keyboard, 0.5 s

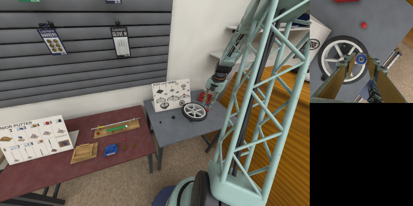R 472 611 691, 2 100 0, 71 -1 -71, 39. Camera 798, 0 66 75, 100 0 0

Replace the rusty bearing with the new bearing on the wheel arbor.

> a75 f5 w13 q2 x39
